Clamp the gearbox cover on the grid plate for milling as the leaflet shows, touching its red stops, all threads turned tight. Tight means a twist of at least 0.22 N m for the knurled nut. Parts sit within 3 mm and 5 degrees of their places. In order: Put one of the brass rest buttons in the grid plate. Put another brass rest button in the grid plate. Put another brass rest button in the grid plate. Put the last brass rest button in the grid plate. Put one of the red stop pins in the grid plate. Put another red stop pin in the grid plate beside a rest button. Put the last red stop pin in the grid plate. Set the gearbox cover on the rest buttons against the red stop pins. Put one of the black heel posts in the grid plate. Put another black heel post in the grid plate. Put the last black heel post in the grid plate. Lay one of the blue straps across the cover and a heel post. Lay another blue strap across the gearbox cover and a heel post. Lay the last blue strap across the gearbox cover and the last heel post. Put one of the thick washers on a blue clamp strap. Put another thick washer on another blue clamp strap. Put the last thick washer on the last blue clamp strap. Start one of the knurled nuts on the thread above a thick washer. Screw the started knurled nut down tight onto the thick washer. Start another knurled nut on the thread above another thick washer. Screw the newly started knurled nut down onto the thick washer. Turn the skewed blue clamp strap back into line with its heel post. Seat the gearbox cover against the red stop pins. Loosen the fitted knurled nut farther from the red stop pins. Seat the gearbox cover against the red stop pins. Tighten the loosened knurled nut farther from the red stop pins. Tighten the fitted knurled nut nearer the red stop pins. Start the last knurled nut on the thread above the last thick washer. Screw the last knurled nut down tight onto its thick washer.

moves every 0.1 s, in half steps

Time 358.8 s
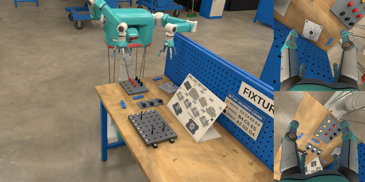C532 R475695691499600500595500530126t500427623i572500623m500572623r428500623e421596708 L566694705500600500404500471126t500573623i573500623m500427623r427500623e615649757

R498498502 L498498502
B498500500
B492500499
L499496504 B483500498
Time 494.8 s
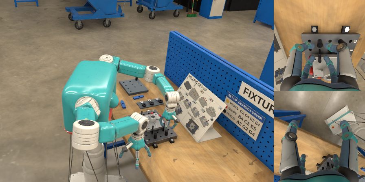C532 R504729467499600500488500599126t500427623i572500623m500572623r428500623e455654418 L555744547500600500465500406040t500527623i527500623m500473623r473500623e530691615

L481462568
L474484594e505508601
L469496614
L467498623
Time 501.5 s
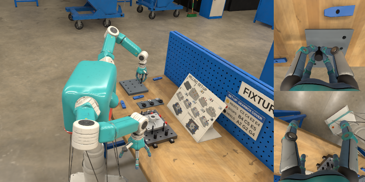C532 R504729467499600500488500599126t500427623i572500623m500572623r428500623e455654418 L517746684500600501464501407015t500513623i514500623m500485623r486500622e455658702

L518498375
L514498374498498500500
L510498375
L504496374e583558493
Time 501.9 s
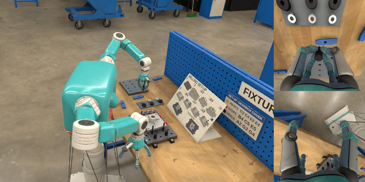C532 R504729467499600500488500599126t500427623i572500623m500572623r428500623e455654418 L520746657500600501465500406015t500513623i514500623m500485623r486500622e468670704

L500496373e594558482
L495496372
L490498375
L484498376498500500500i482499490m501518491
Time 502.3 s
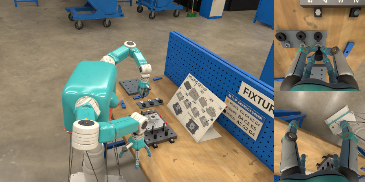C532 R504729467499600500488500599126t500427623i572500623m500572623r428500623e455654418 L519746630500600501465500406015t500513623i514500623m500485623r486500622e490683698

L480498375i482499490m501518491
L477498374i482499490m501518491r514499493
L476498376i482499490m501518491r514499493e600540391
L476506388i482499490m501518490r514499492e582534391
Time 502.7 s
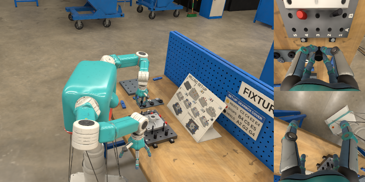C532 R504729467499600500488500599126t500427623i572500623m500572623r428500623e455654418 L515746603500600500465500406015t500513623i514500623m500485623r486500623e513694678

L476516405i482499490m502518490r514499492e560534402
L483524436i482499490m502518490r514499492
L491526469i482499490m502518491r514499493
L496516491i482499490m502518491r514499493
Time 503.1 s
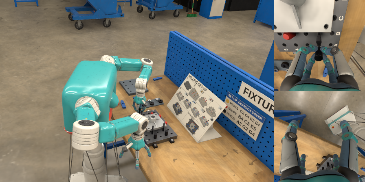C532 R504729467499600500488500599126t500427623i572500623m500572623r428500623e455654418 L512752591500600500465500406015t500513623i514500623m500485623r486500622e521701663

L498504498i482499490m502518491r514499493
Li482499490m502518490r514499492
Li482499490m502518490r514499492
Li482499490m502518490r514499492
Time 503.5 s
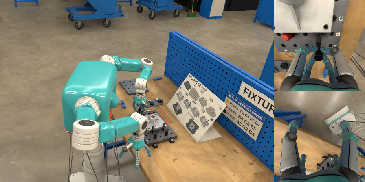C532 R504729467499600500488500599126t500427623i572500623m500572623r428500623e455654418 L512752591500600500465500406015t500513623i514500623m500485623r487500622e521701663

Li482499490m502518490r514499492
L500500500i482499490m502518490r514499492
L502506500i482499490m502518490r514499492
L502510502i482499490m502518491r514499493
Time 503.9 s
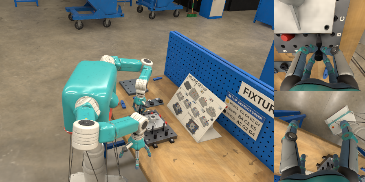C532 R504729467499600500488500599126t500427623i572500623m500572623r428500623e455654418 L512753591500600500465500406015t500513623i514500623m500485623r487500622e521702663

L500512500i482499490m502518491r514499493
L498512500i482499490m502518491r514499493
L498512500i482499490m502518490r514499492
L498514500i482499490m502518490r514498492
